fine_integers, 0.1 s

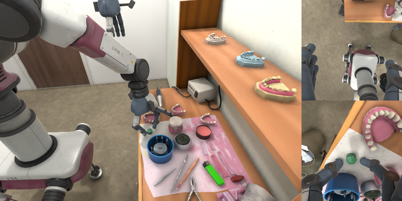R 629 -85 23, 14 -16 -98, 76 65 0, 31, tips 0 -26 145, 23 103 129, 0 23 146, -23 103 129. L 504 167 289, 0 0 -100, 0 -100 0, 126, tips 0 76 145, 23 -74 147, 0 -74 147, -23 -74 147. Camera 661 -511 485, -4 79 -61, 100 0 -6
62879,-8497,2301,12399,26717,-1309,3122,0,-2553,14467,2303,10264,12911,0,2339,14648,-2303,10264,12911,50407,16710,28936,31415,1,0,12610,0,7571,14488,2303,-7406,14654,0,-7406,14654,-2303,-7406,14654

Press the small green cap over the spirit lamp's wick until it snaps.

62880,-8497,2001,12401,26711,-1300,3139,0,-2541,14472,2303,10302,12936,0,2372,14657,-2303,10302,12936,50398,16702,28946,31415,5,-3,12610,0,7571,14488,2303,-7406,14654,0,-7406,14654,-2303,-7406,14654
